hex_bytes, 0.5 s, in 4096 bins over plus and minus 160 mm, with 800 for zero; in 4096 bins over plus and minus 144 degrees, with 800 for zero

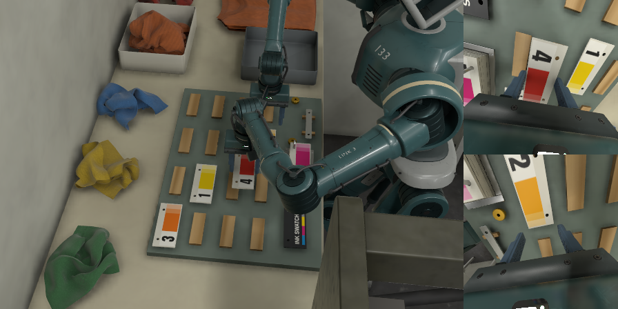R 127 1269 1354, 0 100 1, -100 0 8, 66. L 55 1255 1148, -1 100 -1, -100 -1 7, 57. Base. Camera 1334, 1 72 69, 100 -2 0

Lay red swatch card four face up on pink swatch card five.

80080080080080080066560C2C368280580180E86E800800800
